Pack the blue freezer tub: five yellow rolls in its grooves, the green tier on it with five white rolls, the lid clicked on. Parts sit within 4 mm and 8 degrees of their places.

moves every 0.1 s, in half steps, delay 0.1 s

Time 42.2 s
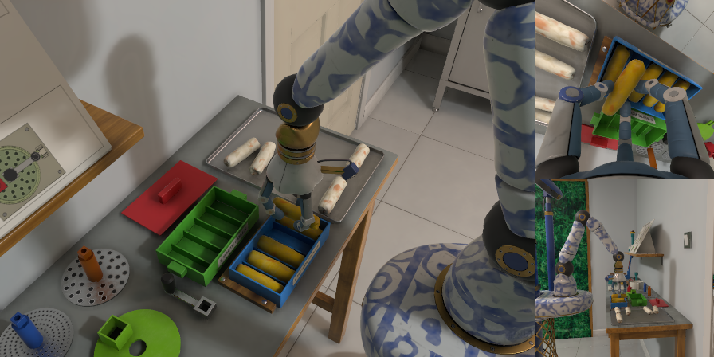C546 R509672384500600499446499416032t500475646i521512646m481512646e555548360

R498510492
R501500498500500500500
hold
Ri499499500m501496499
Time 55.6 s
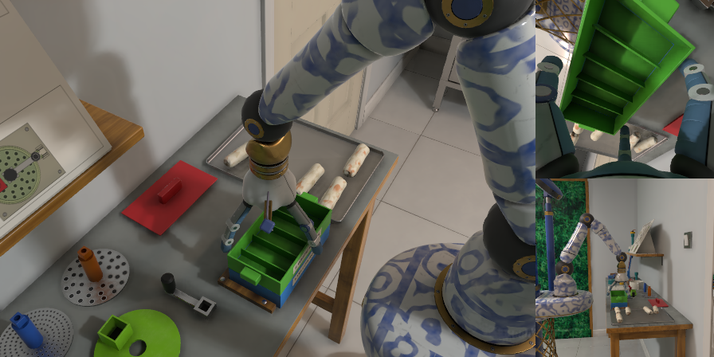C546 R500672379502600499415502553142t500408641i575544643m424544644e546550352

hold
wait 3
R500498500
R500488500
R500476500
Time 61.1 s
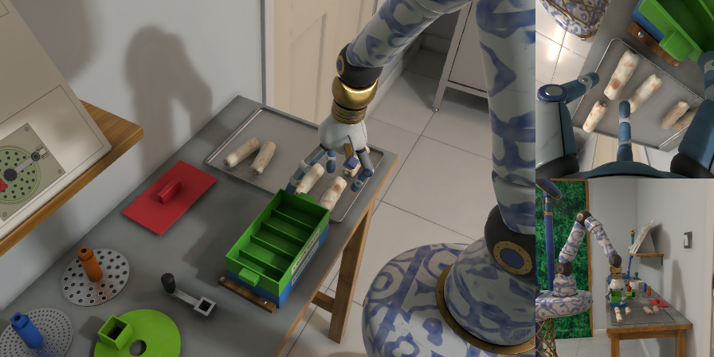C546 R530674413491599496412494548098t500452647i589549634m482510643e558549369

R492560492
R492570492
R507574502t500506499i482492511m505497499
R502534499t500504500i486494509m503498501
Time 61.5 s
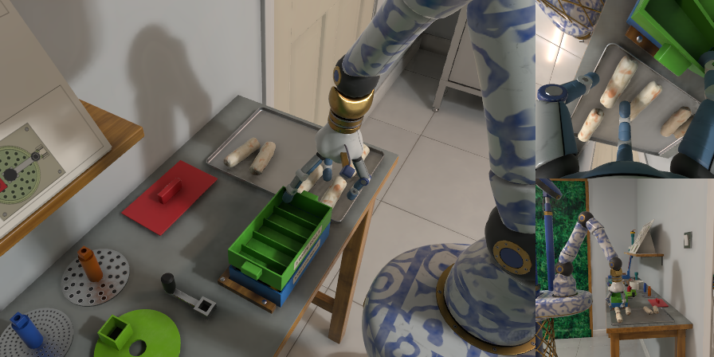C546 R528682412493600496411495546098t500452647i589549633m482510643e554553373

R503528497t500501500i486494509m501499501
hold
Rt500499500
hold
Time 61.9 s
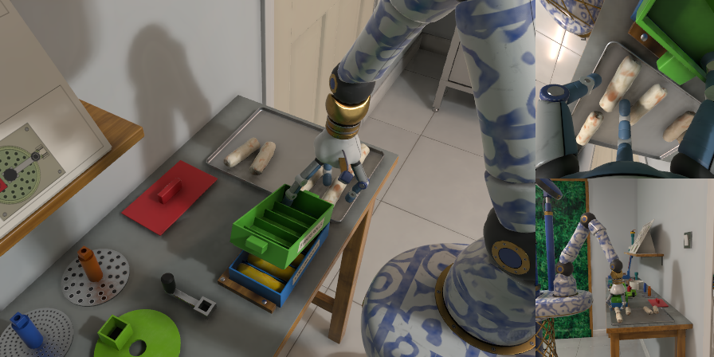C546 R529682412492600497412495547095t500454647i590551633m484509644e554553374

hold
Rt500497500i488494508m497502501
hold
hold
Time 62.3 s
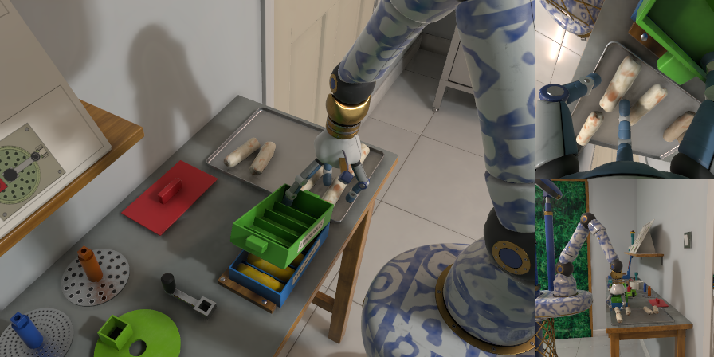C546 R529682412492600497412495547097t500453646i590551633m483510644e554553374

hold
hold
hold
hold
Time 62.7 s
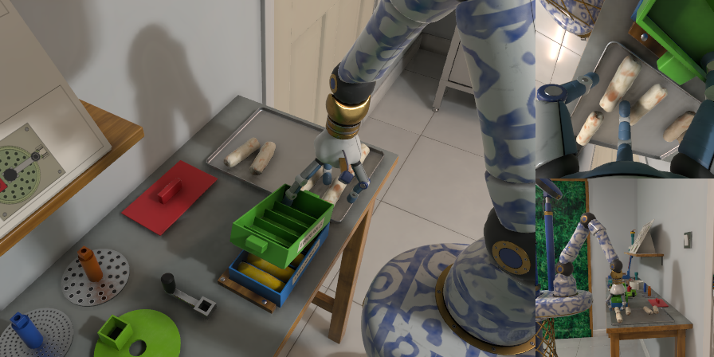C546 R529682412492600497412495547099t500452646i590551633m482511645e554553374

hold
hold
hold
hold
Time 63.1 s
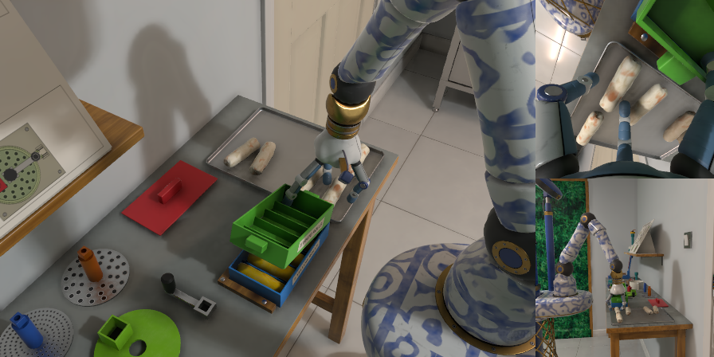C546 R529682412492600497412495547099t500452646i590551633m482511645e554553374

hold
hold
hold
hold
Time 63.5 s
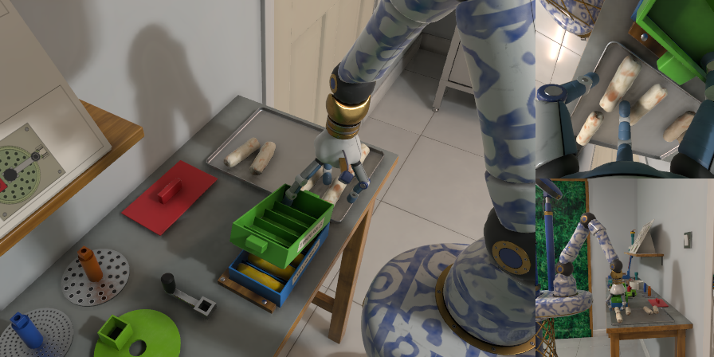C546 R529682412492600497412495547099t500452646i590551633m482511645e554553374

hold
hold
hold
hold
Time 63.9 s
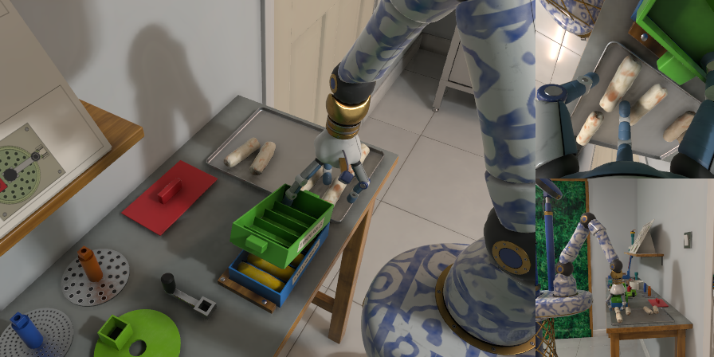C546 R529682412492600497412495547099t500452646i590551633m482511645e554553374

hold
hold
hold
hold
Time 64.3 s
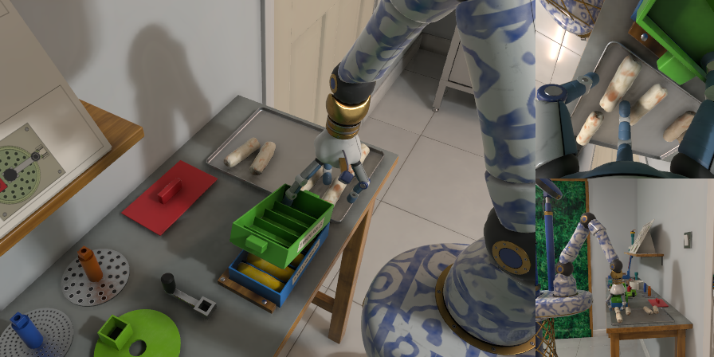C546 R529682412492600497412495547099t500452646i590551633m482511645e554553374

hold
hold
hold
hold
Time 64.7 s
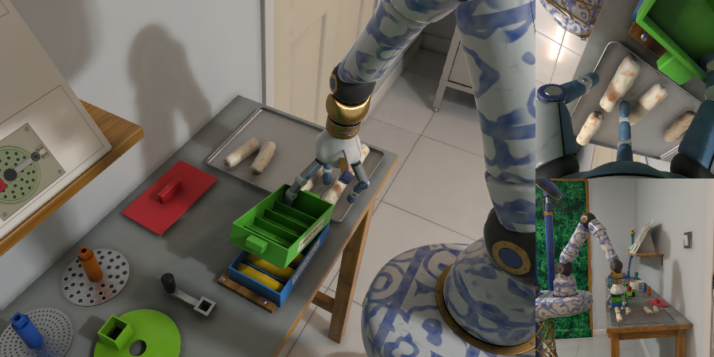C546 R529682412492600497412495547099t500452646i590551633m482511645e554553374

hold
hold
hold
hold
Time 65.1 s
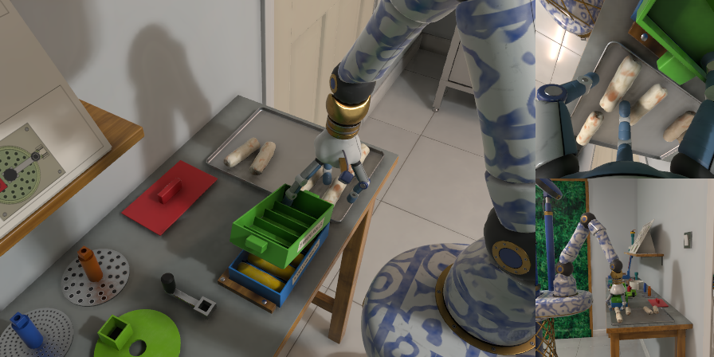C546 R529682412492600497412495547099t500452646i590551633m482511645e554553374

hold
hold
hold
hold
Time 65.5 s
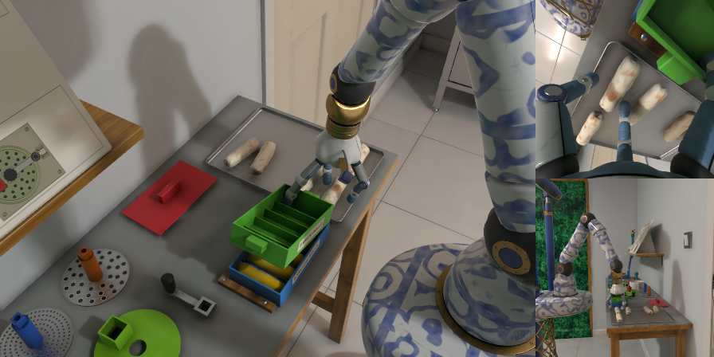C546 R529682412492600497412495547099t500452646i590551633m482511645e554553374

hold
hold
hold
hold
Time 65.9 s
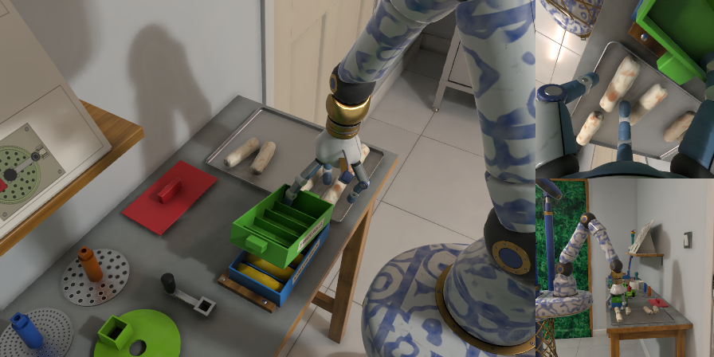C546 R529682412492600497412495547099t500452646i590551633m482511645e554553374

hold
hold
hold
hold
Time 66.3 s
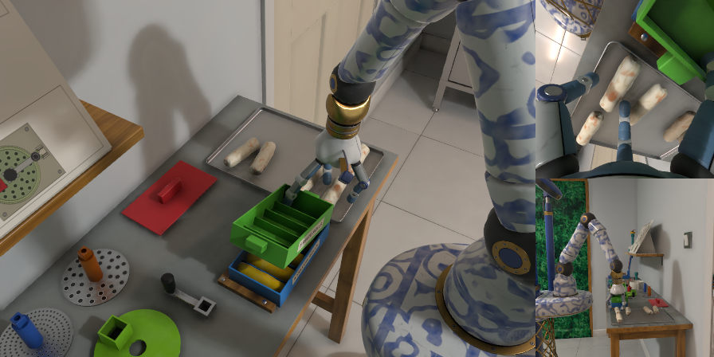C546 R529682412492600497412495547099t500452646i590551633m482511645e554553374

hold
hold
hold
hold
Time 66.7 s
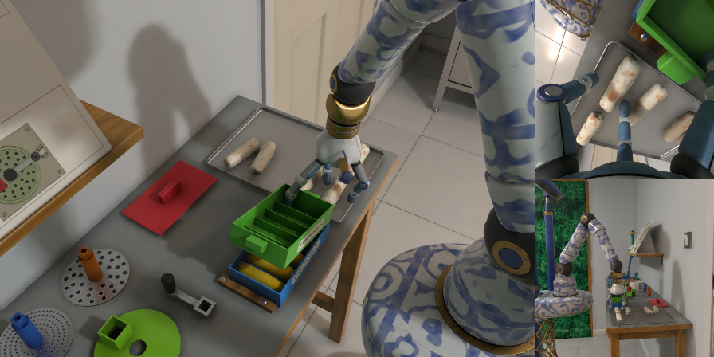C546 R529682412492600497412495547099t500452646i590551633m482511645e554553374

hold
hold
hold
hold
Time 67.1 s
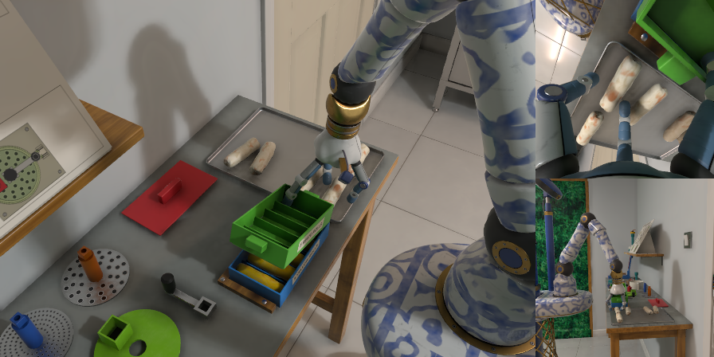C546 R529682412492600497412495547099t500452646i590551633m482511645e554553374

R501524498
R501510498
R501484498
R499448498
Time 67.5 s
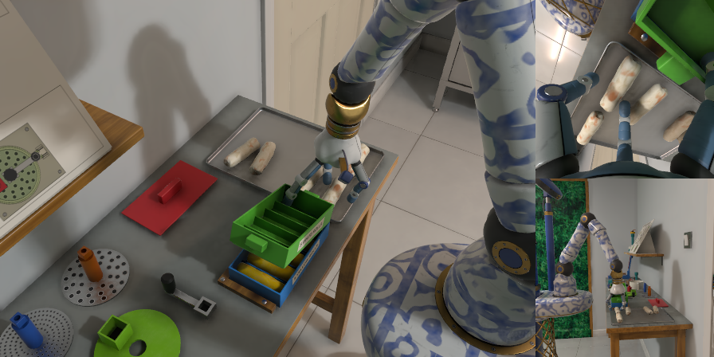C546 R529681412493600497412496547099t500452646i590551633m482511645e554553373

R498412499
R489404482505488496500t500501500i494498504m501500500
R471420456506468507500i494498504
R457446435506452515500t500502500
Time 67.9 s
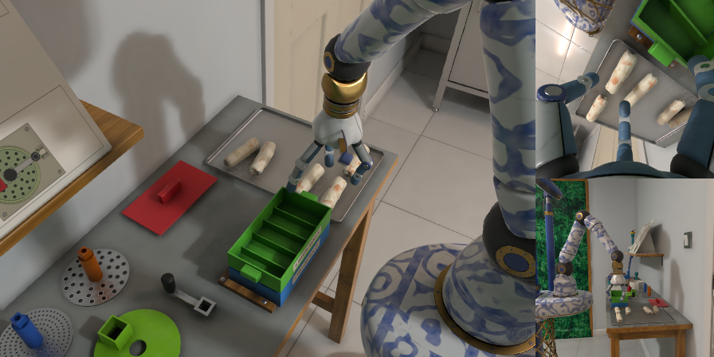C546 R528664410497600501409497541091t500452646i579545640m482511645e562545358

R454466430506442521500i502501499m498501502
R456478431502440522500t500507500i498499502m499500502
R457484433500438523500t500512500i493496505
R455490434498438523500t500512500i492495505
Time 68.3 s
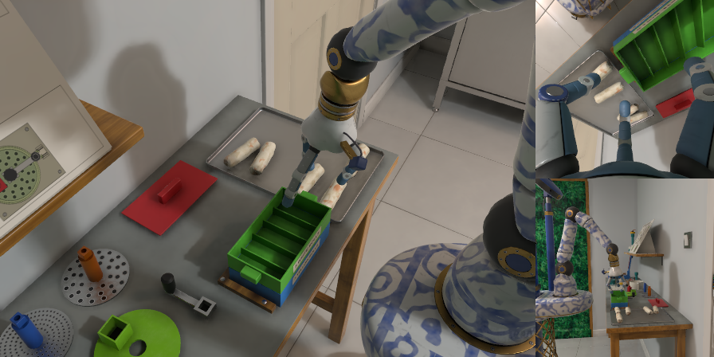C546 R518657395482598500402482500088t500456647i578545642m481511646e571542350

R454494432494438522500t500512500i491495504
R454498432490438524500t500512500i491495502
R454502432487438522500t500512500i489494501
R453506434487440520500t500505500i490494500
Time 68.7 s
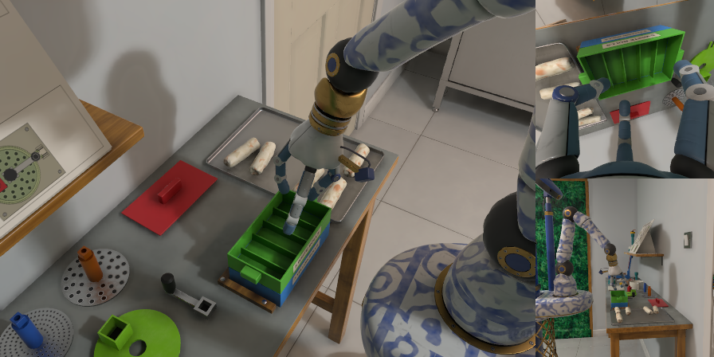C546 R508656380469594485416466459068t500472647i566538647m481511647e570542350

R453512434484440519500t500505500i491495500
R457518441484446517500i491495500
R463522450485454513500i490495500e443520533
R470524459488464510500i490495500
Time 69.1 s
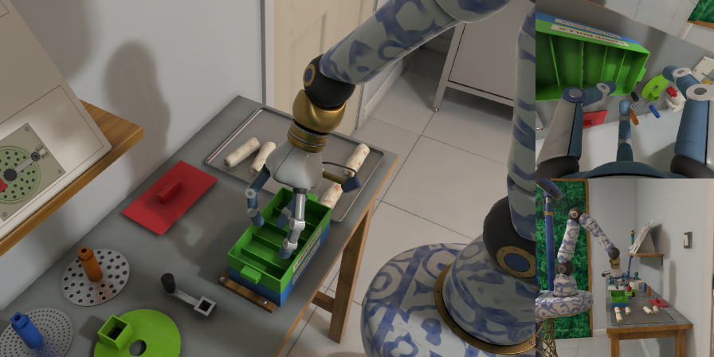C546 R500658368468588465440453435056t500478647i556532647m481511647e563544355

R479528469491478507500i491494500
R489522482i490494500
R496510493498498501500i490494500
Ri490494500
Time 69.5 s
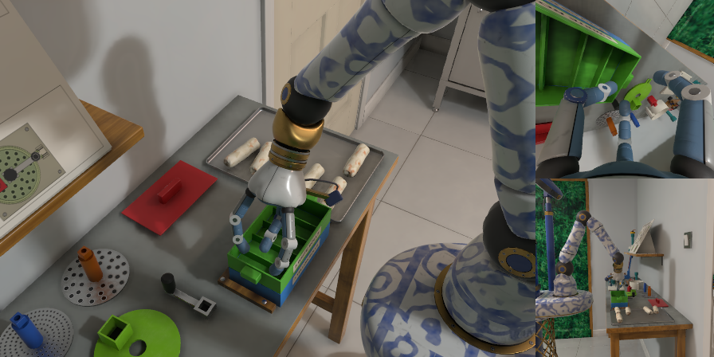C546 R495663361472584454455446429047t500479647i544526647m481511647e554548360

Ri490494500
Ri489494500
Ri489494500
Ri489494500
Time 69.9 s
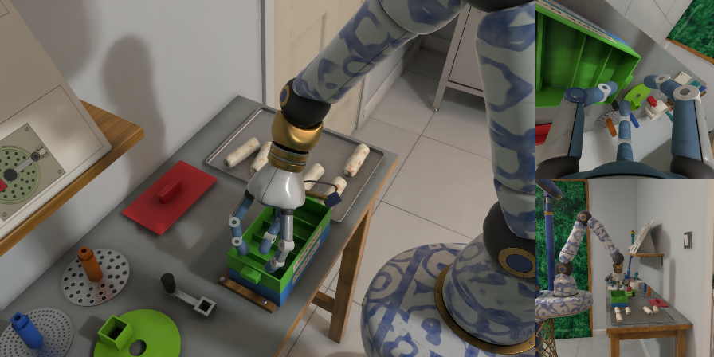C546 R495663361472584454455446429038t500479647i533519647m481511647e554548360

Ri492495500
Rt500503499i497498498m505497498
Rt500499500i498499499m501500500
Rt500501500i498499500m501500500
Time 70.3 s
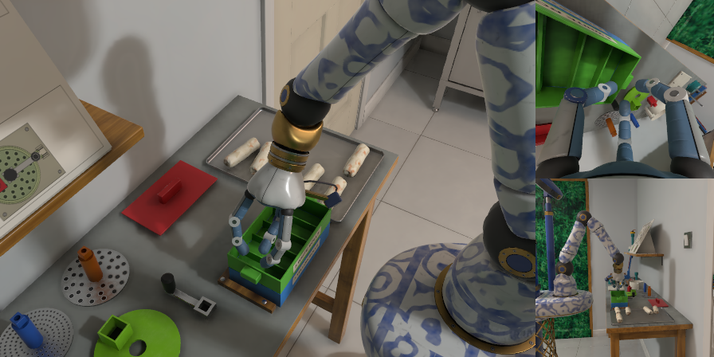C546 R495663361472584454455446429029t500479646i522513647m482510646e554548360

Rt500498501i496498501m498501501
Rt500499500
hold
hold
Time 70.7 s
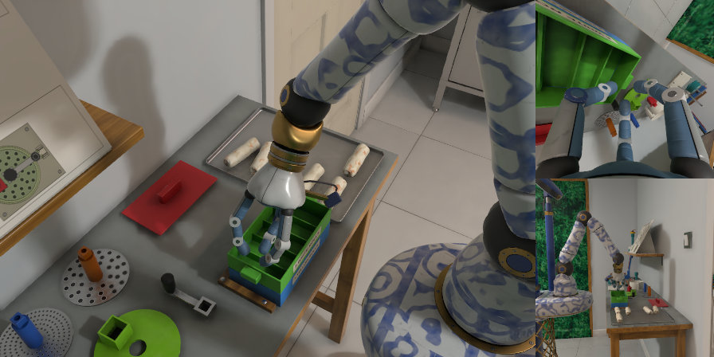C546 R495663361472584454455446429027t500479647i519511647m482510646e554548360

hold
hold
hold
hold
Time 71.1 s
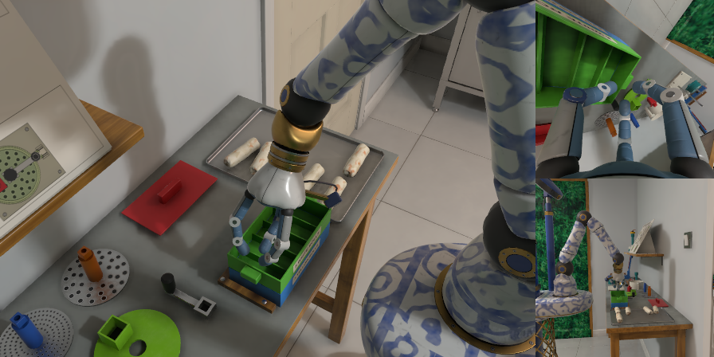C546 R495663361472584454455446429027t500478646i518511647m482510647e554548360

hold
hold
hold
hold
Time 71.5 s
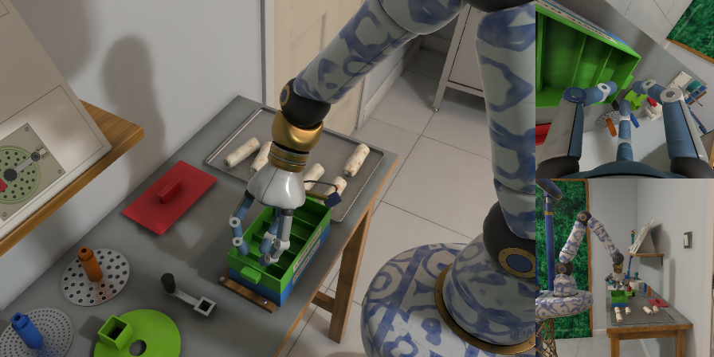C546 R495663361472584454455446429027t500478646i518511647m482510647e554548360

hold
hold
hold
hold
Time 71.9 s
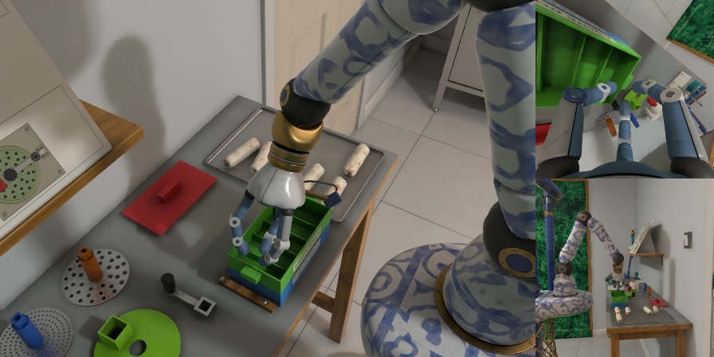C546 R495663361472584454455446429027t500478646i518511647m482510647e554548360

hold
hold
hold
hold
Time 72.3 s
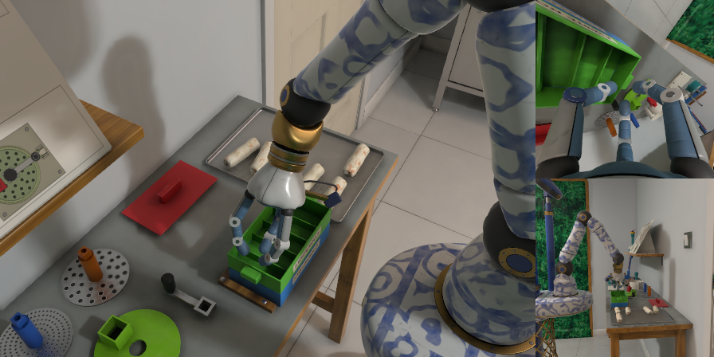C546 R495663361472584454455446429027t500478646i518511647m482510647e554548360

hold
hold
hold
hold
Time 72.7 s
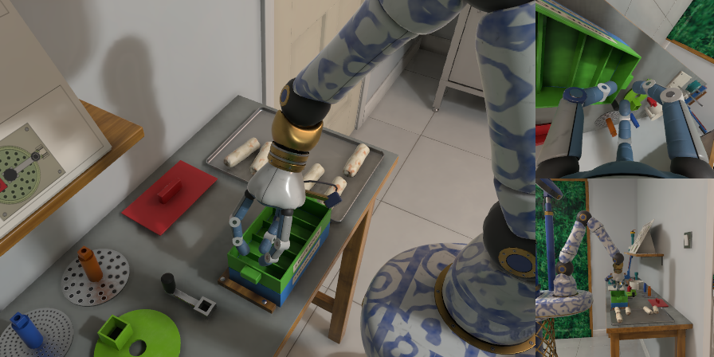C546 R495663361472584454455446429027t500478646i518511647m482510647e554548360

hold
R500500500
hold
hold
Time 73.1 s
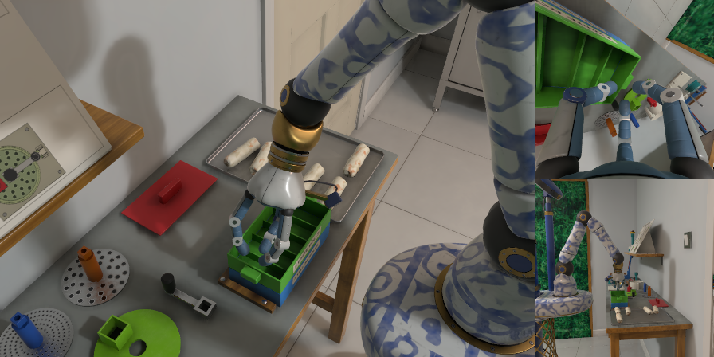C546 R495664361472584454455446429027t500478646i518511647m482510647e554548360

hold
hold
hold
hold
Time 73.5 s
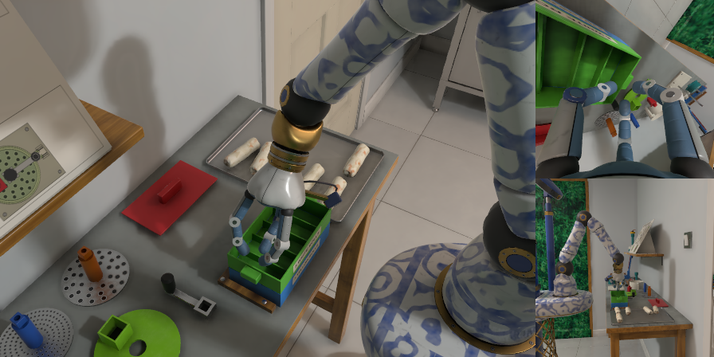C546 R495664361472584454455446429027t500478646i518511647m482510647e554548360

hold
hold
hold
hold
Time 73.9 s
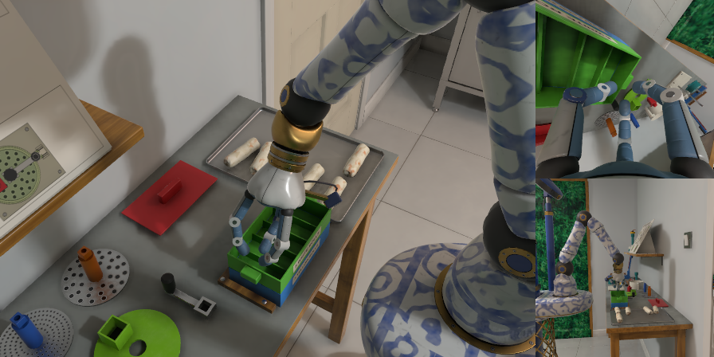C546 R495664361472584454455446429027t500478646i518511647m482510647e554548360

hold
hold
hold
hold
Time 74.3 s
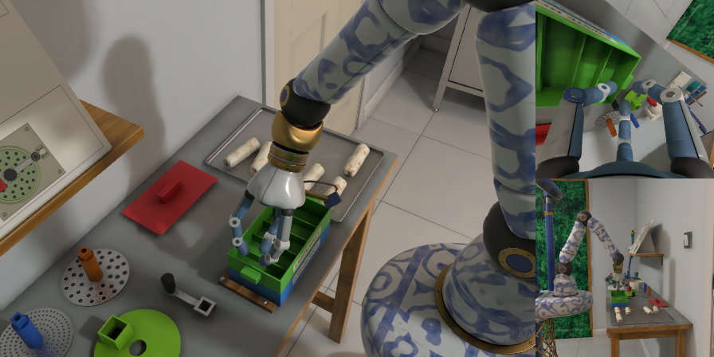C546 R495664361472584454455446429027t500478646i518511647m482510647e554548360

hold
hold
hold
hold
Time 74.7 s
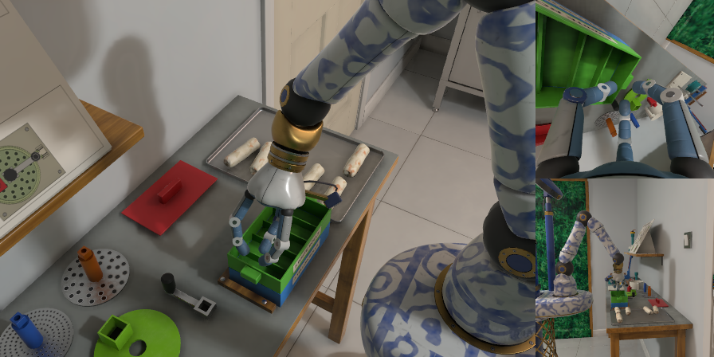C546 R495664361472584454455446429027t500478646i518511647m482510647e554548360

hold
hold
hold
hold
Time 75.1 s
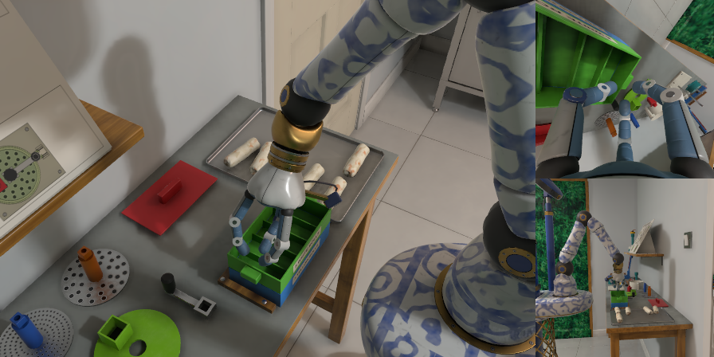C546 R495664361472584454455446429027t500478646i518511647m482510647e554548360

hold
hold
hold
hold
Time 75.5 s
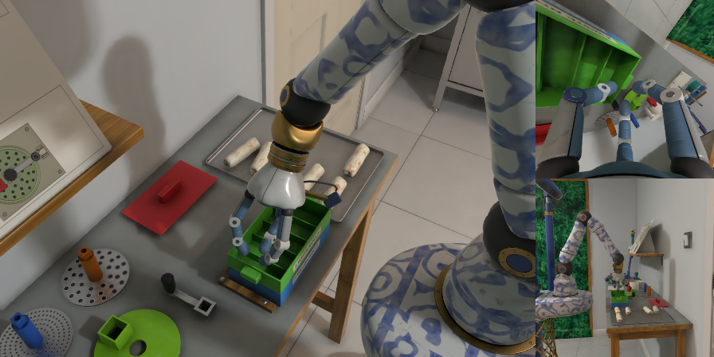C546 R495664361472584454455446429027t500478646i518511647m482510647e554548360

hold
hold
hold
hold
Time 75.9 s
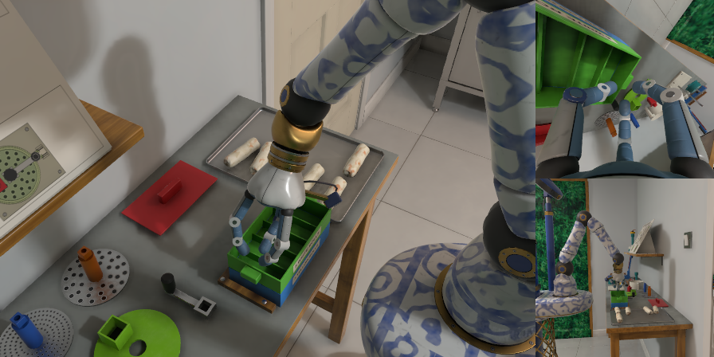C546 R495664361472584454455446429027t500478646i518511647m482510647e554548360

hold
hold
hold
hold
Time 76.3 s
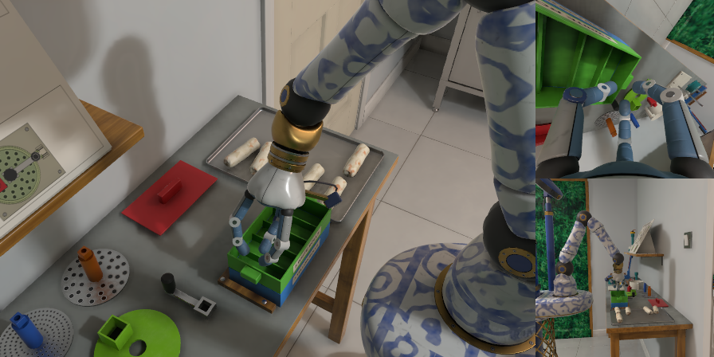C546 R495664361472584454455446429027t500478646i518511647m482510647e554548360

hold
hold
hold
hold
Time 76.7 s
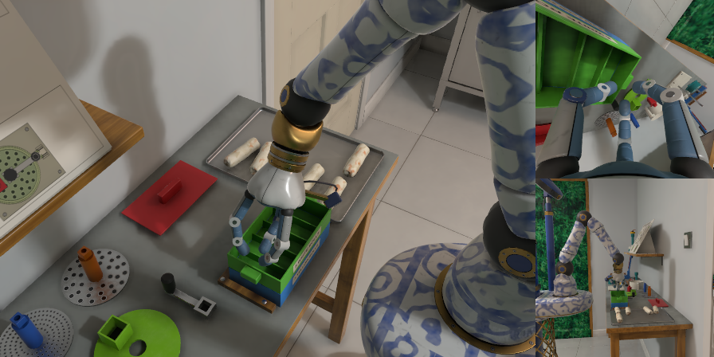C546 R495664361472584454455446429027t500478646i518511647m482510647e554548360

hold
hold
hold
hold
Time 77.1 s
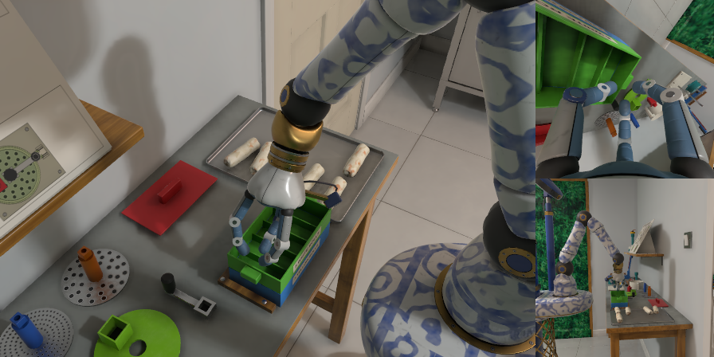C546 R495664361472584454455446429027t500478646i518511647m482510647e554548360

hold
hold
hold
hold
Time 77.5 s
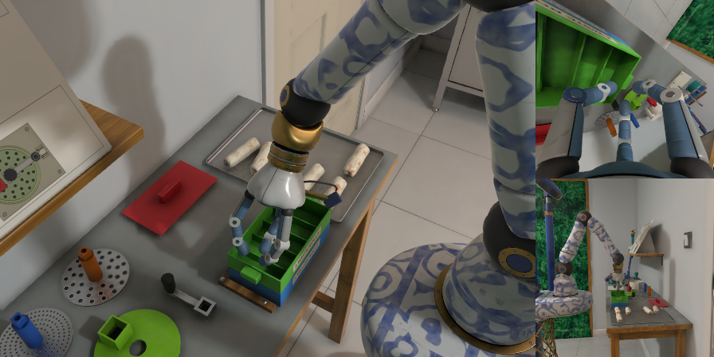C546 R495664361472584454455446429027t500478646i518511647m482510647e554548360

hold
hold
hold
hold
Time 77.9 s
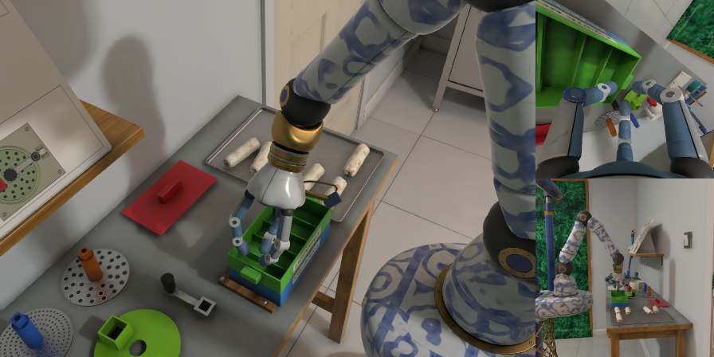C546 R495664361472584454455446429027t500478646i518511647m482510647e554548360

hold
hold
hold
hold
